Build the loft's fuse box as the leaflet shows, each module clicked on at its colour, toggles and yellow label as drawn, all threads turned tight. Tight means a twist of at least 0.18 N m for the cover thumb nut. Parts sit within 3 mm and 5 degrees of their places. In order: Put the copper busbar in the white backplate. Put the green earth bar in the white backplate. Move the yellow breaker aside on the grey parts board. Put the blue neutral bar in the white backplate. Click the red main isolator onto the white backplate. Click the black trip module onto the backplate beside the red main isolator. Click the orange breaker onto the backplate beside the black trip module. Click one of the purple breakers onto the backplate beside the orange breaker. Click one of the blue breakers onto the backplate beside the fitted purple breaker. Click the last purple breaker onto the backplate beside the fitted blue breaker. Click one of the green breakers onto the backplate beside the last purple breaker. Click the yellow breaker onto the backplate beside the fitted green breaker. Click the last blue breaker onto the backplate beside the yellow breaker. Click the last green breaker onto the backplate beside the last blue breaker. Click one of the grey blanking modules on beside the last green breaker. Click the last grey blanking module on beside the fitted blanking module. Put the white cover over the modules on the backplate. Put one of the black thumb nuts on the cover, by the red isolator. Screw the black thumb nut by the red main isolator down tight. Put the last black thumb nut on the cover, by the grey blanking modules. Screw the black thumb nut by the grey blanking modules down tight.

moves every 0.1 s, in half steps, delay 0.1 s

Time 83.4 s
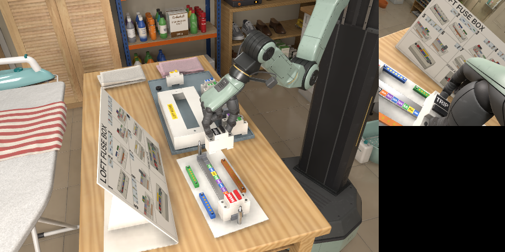C536 R516641436501600501405501468022t519528648i520585650m508554576r487552567e592631503

R509514395498498502500
R510530401
R508550414
R507558438498498500500
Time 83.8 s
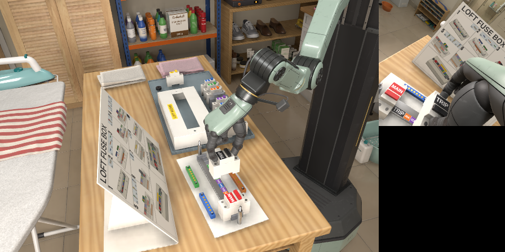C536 R518645413500600501406501467022t519528648i520585650m508554576r487552567e591623490

R505556468
R501538488
R498518500
hold
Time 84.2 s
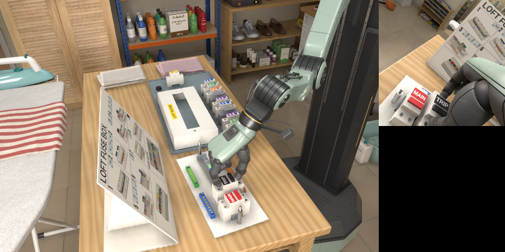C536 R520657403501600501406501466022t519528648i520585650m508554576r487552567e592622487

hold
hold
hold
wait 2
R498498502
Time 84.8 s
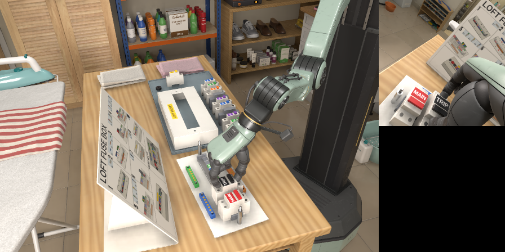C536 R519657404500600500406500466022t519528648i520585650m508554576r487552567e592622487

hold
hold
hold
R504500496498500500500
R506504492
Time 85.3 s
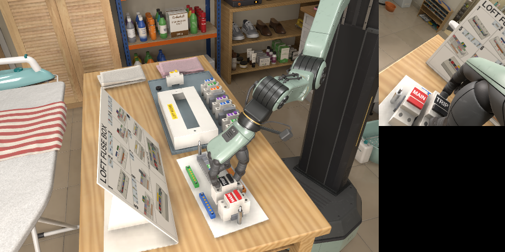C536 R519657404500600500406500466022t519528648i520585650m508554576r487552567e592622488

R506510494
R504514496
R502516500
R500516500
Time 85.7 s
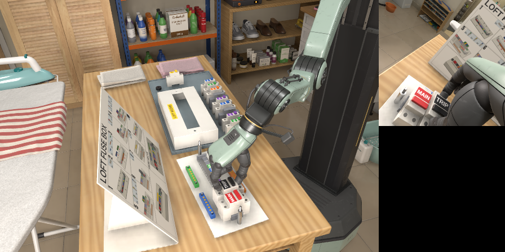C536 R520660402500600499406500466022t519528648i520585650m508554576r487552567e593622487

R500516500
R502518502
R502522502
R500524502t504531490
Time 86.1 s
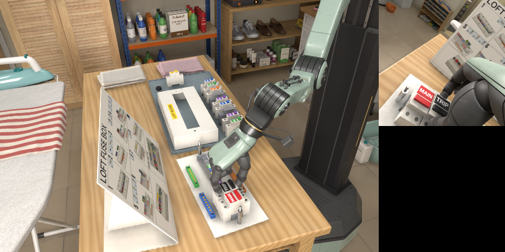C536 R520662402500600499406500466022t519528648i520585650m508554576r487552567e593623488

Rt504532490i505468490
Rt504533489i505467489
R502502502t504534489i506466488
R502492502
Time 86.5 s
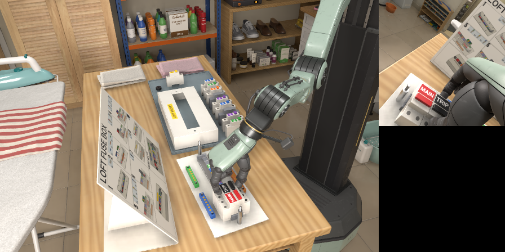C536 R520663402500600499406499466022t519528648i520585650m508554576r487552567e593623488

R502490502500500500500
hold
R502490500
Rt503533490i504467489
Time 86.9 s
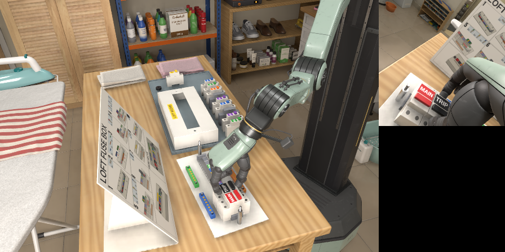C536 R520663403500600499406500466022t520528648i521585650m508554576r487552567e593623488

R502492500t502525493i503475493
R502494500t501509498i501491498
R502498500t501500500i502500500
Rt501499500i501501500
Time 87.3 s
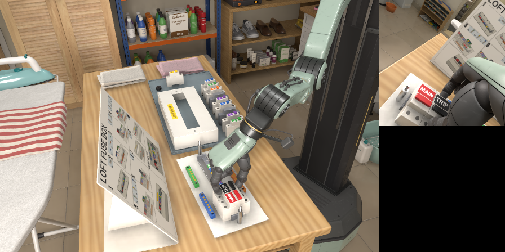C536 R520663402500600499406500466023t520528648i520586650m508554576r487552567e593623488

R500498502
Rt500499500i500500499
Rt500497500i500502500
Rt500492500i500506500m500499504r500499503
